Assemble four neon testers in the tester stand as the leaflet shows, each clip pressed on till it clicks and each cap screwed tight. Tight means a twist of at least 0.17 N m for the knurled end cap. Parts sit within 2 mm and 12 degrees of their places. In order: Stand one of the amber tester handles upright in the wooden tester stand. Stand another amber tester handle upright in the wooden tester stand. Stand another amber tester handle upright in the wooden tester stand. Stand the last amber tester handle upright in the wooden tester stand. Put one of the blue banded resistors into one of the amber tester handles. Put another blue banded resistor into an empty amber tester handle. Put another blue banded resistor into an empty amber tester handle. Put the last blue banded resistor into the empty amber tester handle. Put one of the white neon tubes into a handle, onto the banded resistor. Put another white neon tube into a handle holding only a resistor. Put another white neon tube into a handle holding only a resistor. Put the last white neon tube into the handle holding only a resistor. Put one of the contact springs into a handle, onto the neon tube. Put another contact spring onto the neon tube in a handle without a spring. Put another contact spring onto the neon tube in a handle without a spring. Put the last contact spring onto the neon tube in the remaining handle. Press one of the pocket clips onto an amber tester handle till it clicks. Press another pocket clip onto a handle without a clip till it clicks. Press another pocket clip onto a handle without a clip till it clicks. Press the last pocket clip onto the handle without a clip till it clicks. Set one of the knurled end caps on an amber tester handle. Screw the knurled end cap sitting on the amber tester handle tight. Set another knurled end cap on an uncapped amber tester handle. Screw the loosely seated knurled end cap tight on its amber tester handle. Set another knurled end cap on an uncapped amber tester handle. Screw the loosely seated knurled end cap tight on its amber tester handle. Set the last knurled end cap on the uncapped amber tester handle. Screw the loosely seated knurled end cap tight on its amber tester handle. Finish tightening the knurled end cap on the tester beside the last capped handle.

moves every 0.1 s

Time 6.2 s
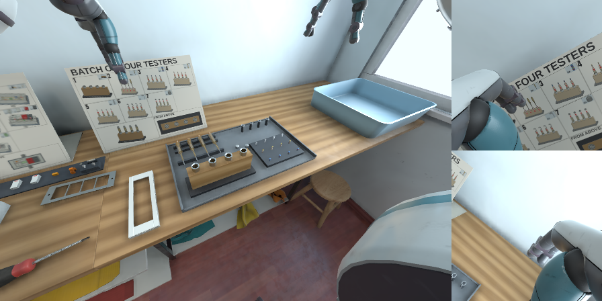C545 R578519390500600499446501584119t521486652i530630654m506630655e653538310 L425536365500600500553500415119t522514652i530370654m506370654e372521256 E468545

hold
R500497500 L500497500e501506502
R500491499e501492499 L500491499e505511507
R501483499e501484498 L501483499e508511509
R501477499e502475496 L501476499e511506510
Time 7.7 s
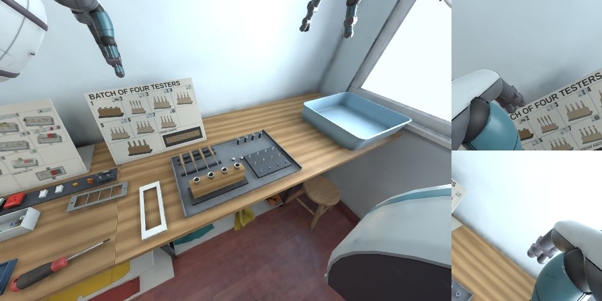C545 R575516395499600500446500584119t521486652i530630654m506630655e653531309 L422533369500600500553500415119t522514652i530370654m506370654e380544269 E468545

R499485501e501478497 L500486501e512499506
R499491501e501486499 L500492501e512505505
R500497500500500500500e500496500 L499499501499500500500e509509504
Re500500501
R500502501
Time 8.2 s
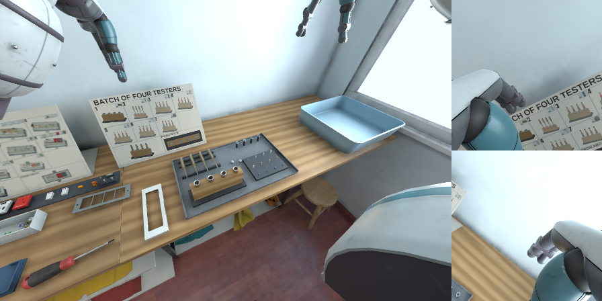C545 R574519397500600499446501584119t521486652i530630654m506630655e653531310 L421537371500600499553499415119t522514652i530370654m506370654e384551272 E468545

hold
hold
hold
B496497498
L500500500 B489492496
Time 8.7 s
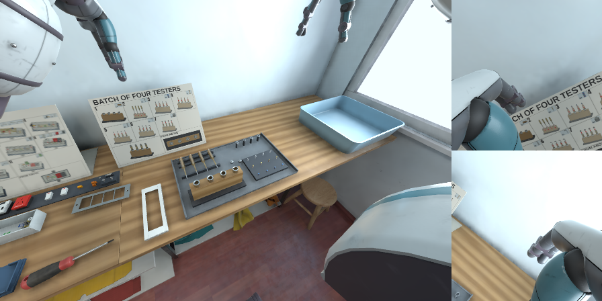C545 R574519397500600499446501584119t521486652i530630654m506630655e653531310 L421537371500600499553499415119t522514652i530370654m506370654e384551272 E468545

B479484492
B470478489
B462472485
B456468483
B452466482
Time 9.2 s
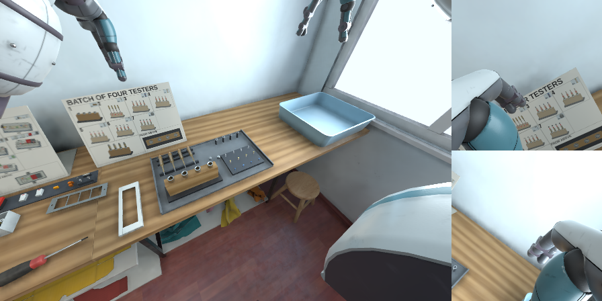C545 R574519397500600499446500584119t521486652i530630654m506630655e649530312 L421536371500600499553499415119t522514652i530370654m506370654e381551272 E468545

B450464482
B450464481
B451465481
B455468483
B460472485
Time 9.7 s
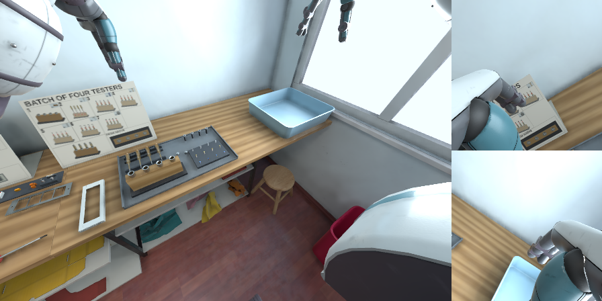C545 R574519397499600499446500584119t521486652i530630654m506630655e649531312 L421536371499600499553500415119t522514652i530370654m506370654e380551273 E468545

B467476488
B476482490
B485489494
hold
hold
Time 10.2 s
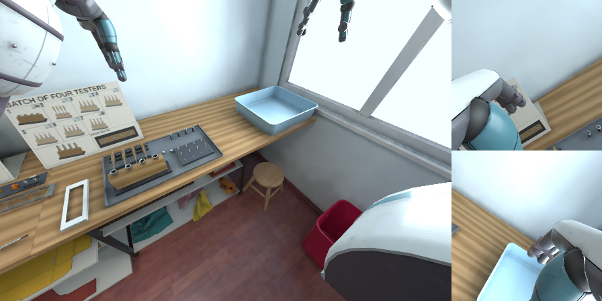C545 R574519397499600499446500584119t521486652i530630654m506630655e652531310 L421536371499600499553500415119t522514652i530370654m506370654e383551272 E468545

hold
hold
hold
hold
hold
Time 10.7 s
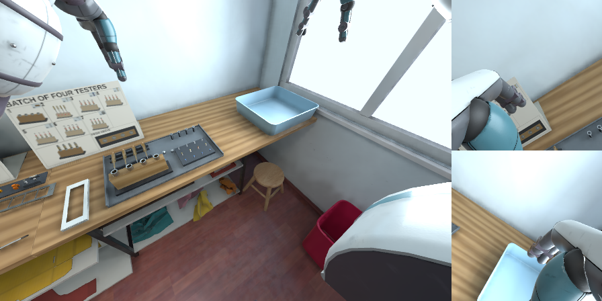C545 R574519397499600499446500584119t521486652i530630654m506630655e652531310 L421536371500600499553500415119t522514652i530370654m506370654e384551272 E468545

hold
hold
hold
hold
E510500
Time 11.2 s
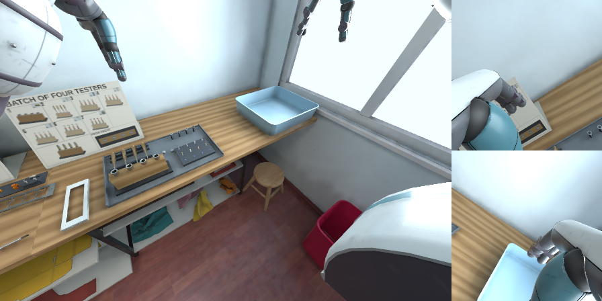C545 R574519397500600499446500584119t521486652i530630654m506630655e653531310 L421536371500600499553500415119t522514652i530370654m506370654e384551272 E468545

E536500
E569500
E597500
E608500
E596500
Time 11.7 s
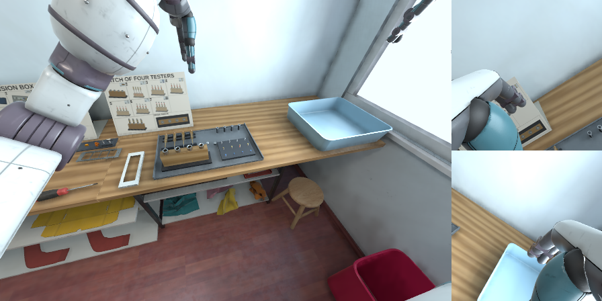C545 R625519364499600500476500597119t521486652i530630654m506630655e671531256 L471536389499600499523500403119t522514652i530370654m506370654e405551307 E487545

E566500
hold
hold
hold
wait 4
Li499500500m500506500
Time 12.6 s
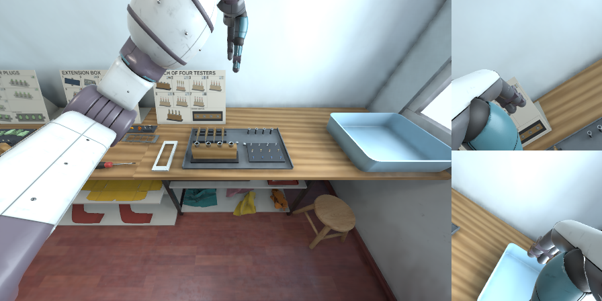C545 R652519332499600500499500600119t521486652i530630654m506630655e673531217 L509536392499600500500500400119t522514652i530370654m506370654e425551327 E500545

Li496500500m500535495
Li494500499m501564471
Li494500499m502560449
Li496500499m503534449
Lm502511470
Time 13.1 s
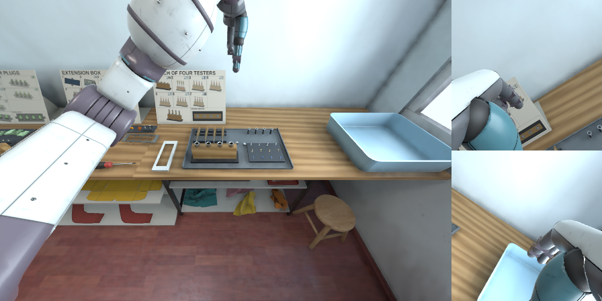C545 R652519332499600500499500600119t521486652i530630654m506630655e673531217 L509536392499600500500500400087t522514652i523371653m508443605e425551327 E500545

hold
Lm500501496
hold
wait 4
Ri499500500m500494500
Ri496500500m500465495
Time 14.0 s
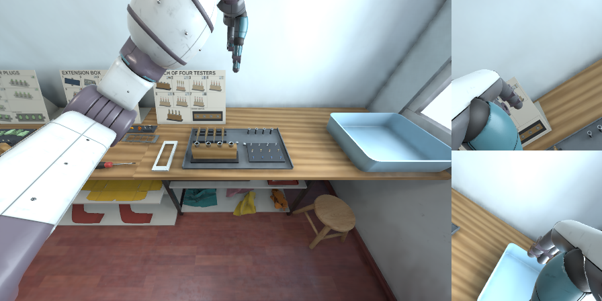C545 R652519332499600500499500600119t521486652i530630654m506630654e673531217 L509536392499600500500500400085t522514652i522371652m509446593e425551327 E500545

Ri494500499m501435470
Ri493500499m502439449
Rm503466449
Rm502490470
Rm501498490
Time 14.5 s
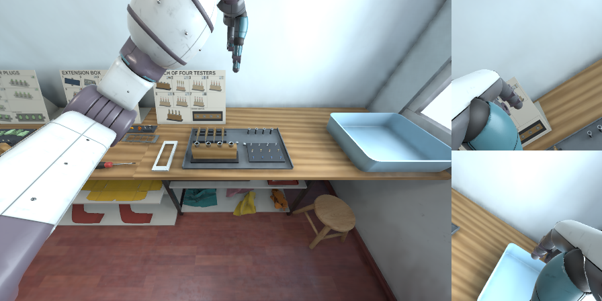C545 R652519332499600500499500600086t521486652i521630653m508555596e673531217 L509536392499600500500500400085t522514652i522371652m509446593e425551327 E500545

Rm500499497
hold
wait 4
R499503502
R497508507501499501500
R494515513501499502500
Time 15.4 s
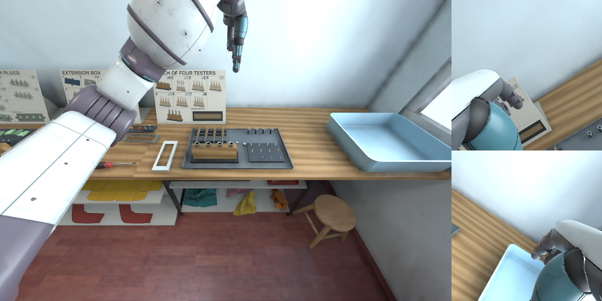C545 R652521334498600500498500600085t521486652i521629653m508554593e673531217 L509536392499600500500500400085t522514652i522371652m509446593e425551327 E500545

R490522518502499503500
R486528523503498503500e500519510 Le500500500
R480534528504497504500e500526514
R474538532504496505500
R467543535505495506500
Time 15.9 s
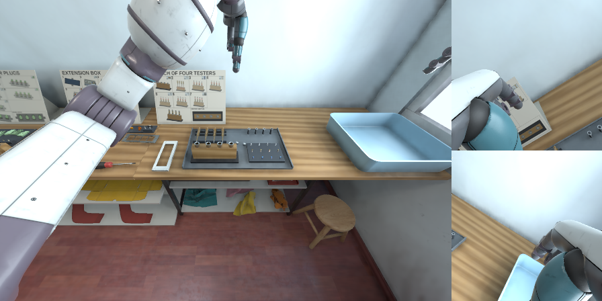C545 R642537347492600505494495600085t521486652i521629653m508554593e673539221 L509536392499600500500500400085t522514652i522371652m509446593e425551327 E500545

R460545538506494507500e497530520
R452548539506493508500e495531523
R445547538506493508500e494526523
R437547535506492509500e493524523
R431545531506491509500e493522522
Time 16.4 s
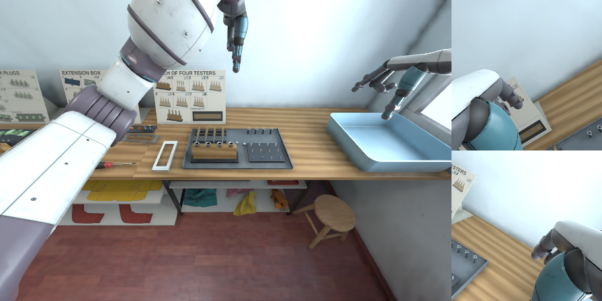C545 R614561365477597511483484597085t521486652i521629653m508554593e670554234 L509536392499600500500500400085t522514652i522371652m509446593e425551327 E500545

R426542527507490509500e491521525
R423538522507490509500e490518526
R422535516506490510500e490518524
R423530510506490510500e489516524
R427526506505491509500e489514524
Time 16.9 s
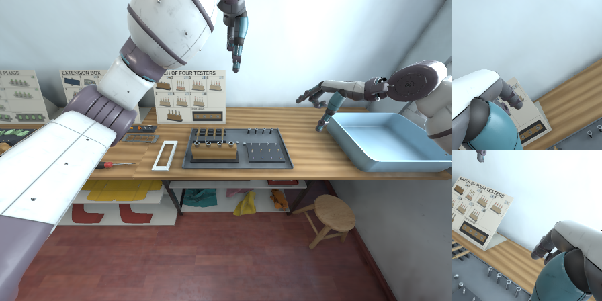C545 R574578374461591515470472591085t521486652i521629653m508554593e665564247 L509536392499600500500500400085t522514652i522371652m509446593e425551327 E500545

R431522501505491508500e489511523
R438518498504491507500e490510520
R447514496503492507500e491507517
R457511495502494506500e492504515
R467508495502495505500e494504511
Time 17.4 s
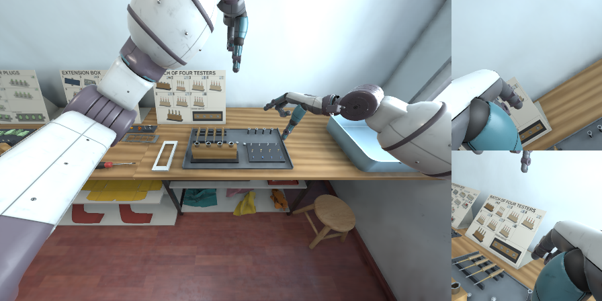C545 R546586373450585513461464585085t521486652i521629653m508554593e660568258 L509536392499600500500500400085t522514652i522371652m509446593e425551327 E500545

R477505496e496503507
R488503497501498502500
R495501499
hold
R500500500
hold
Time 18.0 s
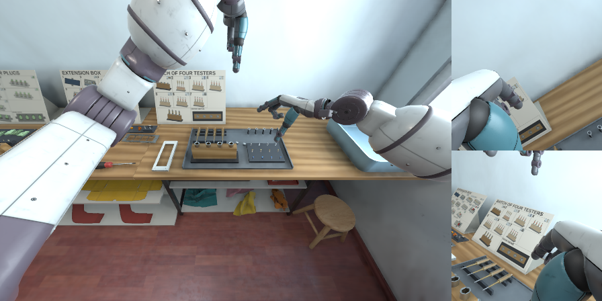C545 R542587372447584513460462584085t521486652i521629653m508554593e658569260 L509536392499600500500500400085t522514652i522371652m509446593e425551327 E500545

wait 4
R500501500i500497501 L500501500500501500500i500502501
R500507500t500503501i500489502 L500505502500504501500t500496501i499512502e492496499
R500514500t500507502i500486502 L499511504500509502500t500493501i500515502e481493497
R500523500t500510501i500487501 L498520507500516502500t500491501i500514501e470491494
R500527500t500511500i500490500 L497529508500522503500t500490500i500511500e471499493
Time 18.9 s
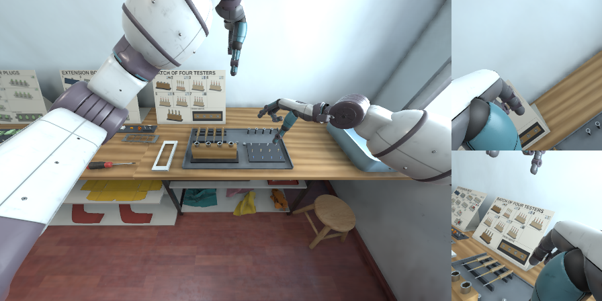C545 R542590372447584513460462584074t522491653i521617655m508554593e658571259 L508539393497600500491500400073t522508653i522384655m509446593e419548326 E500545

R500527500t500510500i500490500 L496536511499528504500t500490500i500510499e476513492
R500523500t500509500i500490495 L496542512499532504500t500490500i500510493e482523492
R501515501t500510500i501490489 L496544514499534504500t499490500i501510487
R500508501t500510499i502491485 L496544513500535504500t500491499i503509484e493529493
R500503500t500509494i503491486 L496544512500535505500t501490493i503509488e498529494
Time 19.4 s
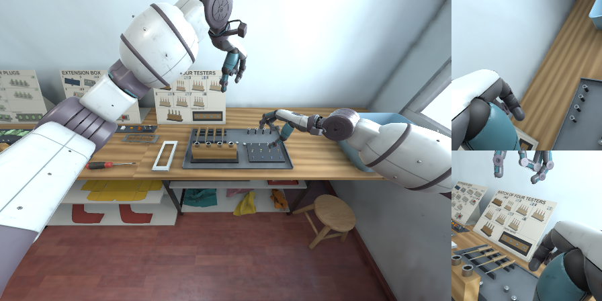C545 R542601372447584513460462584045t522510653i523596643m508554593e658574258 L506560399488599503438495421045t521490653i523405641m509446593e411557323 E500545

Rt501510486i502491492 L496545512500534505500t502488485i502509494
Rt502510482i501491497 L496544513499534505500t502489482i501509498
Rt502509486 L496543513499533505500t501491488i500505500
Rt501509493i501495500 L496541512500532504500t500492494i500505500
Rt500509498i501495500 L496537511500529504500t500491498i500504500
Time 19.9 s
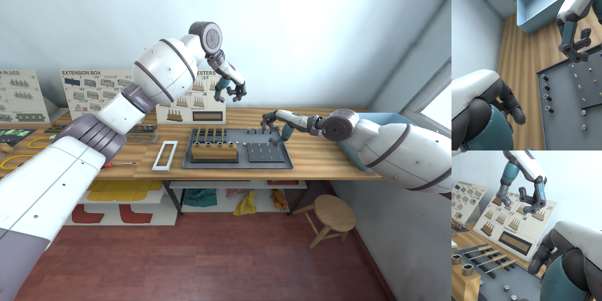C545 R542602372447584513460462584023t524526634i525584635m508554593e658574258 L504582405483598511406487469022t524473634i525416635m509446593e414566321 E500545

Rt500508500 L497529508500523504500
Rt500503500i500497500 L498520505500516503500t500497500
Rt500501500 L499511503500509501500t500499500
Rt500502500 L499505502500504501500t500498500
Rt500504500 L500502501t500500499i500502500
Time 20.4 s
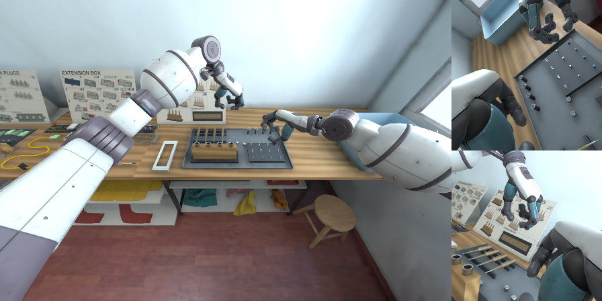C545 R542602372447584513460462584013t524533633i526580636m508554593e658574258 L503592408483597515402484495013t524466633i526419635m509446593e417568322 E500545

Rt501503498i501496498m500500498 L500502500500501501500t501494498i501507498m500500498
Rt500500499i500500499m500500499 Lt500498500i500499500m500500501
Rt500501500i500501500 Li500497501m500500501
Rm500500501
hold
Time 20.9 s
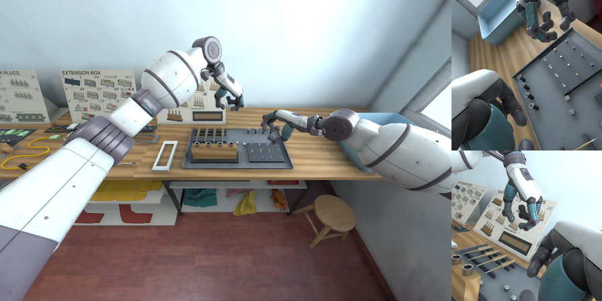C545 R542602372447584513460462584010t524537633i526580635m508554593e658574258 L503592409482597516402483495011t524464633i526419636m509446593e418568322 E500545

hold
L499507502
L498517504
L496530506
L495538508e498515495
L494545509e498517494
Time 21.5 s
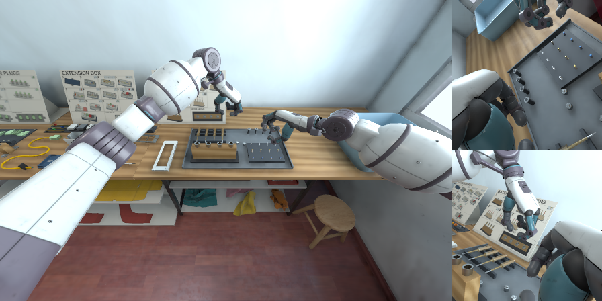C545 R542602372447584513460462584010t524537633i526580635m508554593e658574258 L502602411482597515402483495011t524464633i526419636m509446593e418572321 E500545

L493548509e500519494
L494544508e502518494
L495536507e502515494
L496524505e500509496
L497515502
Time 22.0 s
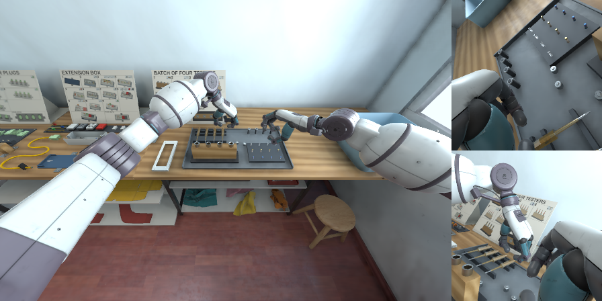C545 R542601372447584513460462584010t524537633i526580635m508554593e658574258 L499621414482597515402483495011t524464633i526419636m509446593e419580319 E500545

L498507501
hold
hold
hold
L499505501
L498511501
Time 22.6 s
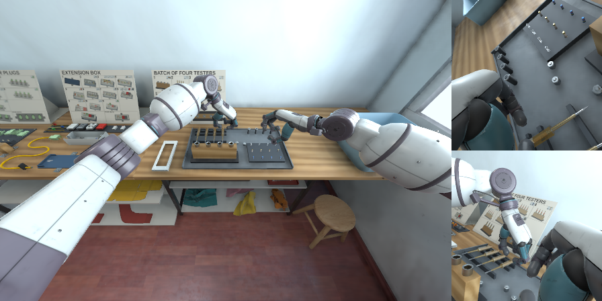C545 R542601372447584513460462584010t524537633i526580635m508554593e658574258 L498624415482597516402483495011t524464633i526419636m509446593e419580319 E500545

L498515502
L498514502
L498511502
L498509501
hold
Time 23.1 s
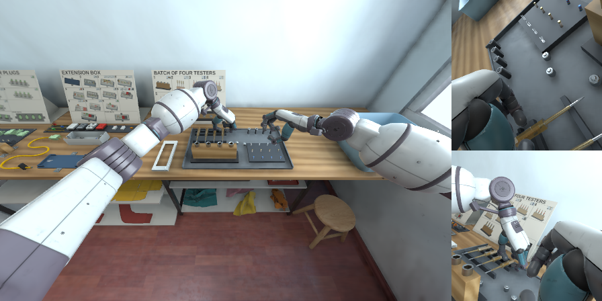C545 R542601372447584513460462584010t524537633i526580635m508554593e658574258 L497631416482597515402483495011t524464633i526419636m509446593e419583318 E500545

hold
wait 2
Lt500499501i500502500
Lt500495501i500505500
Lt500495500i500505500
Li500505500
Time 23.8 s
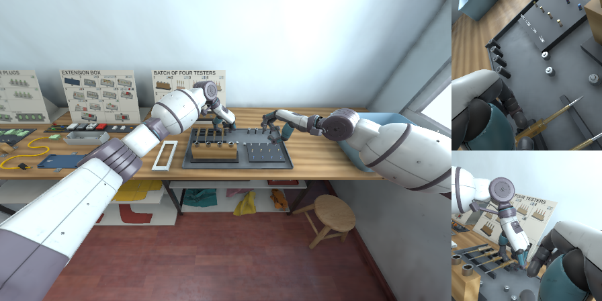C545 R542601372447584513460462584010t524537633i526580635m508554593e658574258 L497631416482597516402483495004t524459633i526424636m509446593e419583318 E500545

Lt500498500i501505500
Lt500498500i501505500
Lt500497500i501505500
Lt500500499i500502499
Lt501497497i501504497m500500497
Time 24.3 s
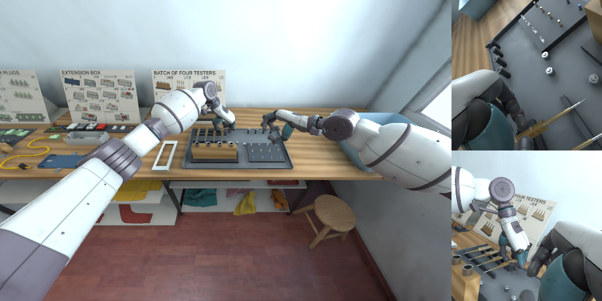C545 R542601372447584513460462584010t524537633i526580635m508554593e658574258 L497631416482597516402483495001t524458634i527428636m509446593e419583318 E500545

Lt501493496i501507495m500501496
L500499500m500500496
L500492500t501491497i501508497m500500496
L500483500m500500496
L498475499m500500496
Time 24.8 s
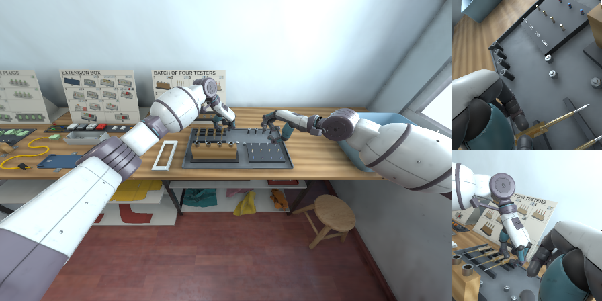C545 R542601372447584513460462584010t524537633i526580635m508554593e658574258 L497626416482597516402483495000t524457633i527429636m509446586e419582318 E500545

L496472497501500500500m500500496
L493471493506499500500
L490471489513497501500i502508495m500500496
L483469482521495503500e448503479
L478464476527494503500
